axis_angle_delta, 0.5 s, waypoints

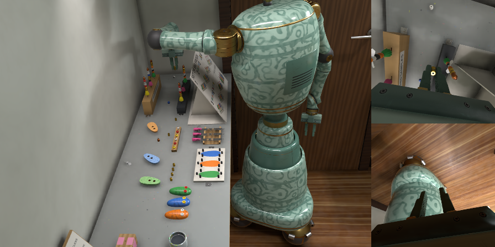R 53 -325 470, -23 30 -93, -80 -60 1, 30. L 525 255 946, 1 1 -100, -61 -79 -1, 11. Base. Camera -1175 1123 1866, 73 -38 -56, -53 -84 -11

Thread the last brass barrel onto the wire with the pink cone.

right position: 0.0 0.0 0.0
left position: -9.3 1.8 3.6; rotation: 0.05 1.00 -0.03 0.6; gripper: 0.0
base: 0.0 0.0 0.0
